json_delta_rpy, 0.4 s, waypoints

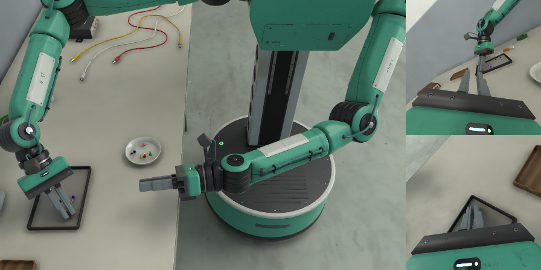R 603 -600 22, 47 44 -76, 67 -74 -1, 6. L 575 -411 95, 17 -99 0, -76 -13 -64, 18. Camera 1078 -270 830, -67 -1 -75, -2 100 0

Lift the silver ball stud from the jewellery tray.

{"right": {"position": {"x": 5.1, "y": 2.0, "z": 2.2}, "rotation": {"roll": -14.3, "pitch": 16.3, "yaw": -14.0}, "grip": 0.00}, "left": {"position": {"x": -0.1, "y": 0.4, "z": 0.2}}}
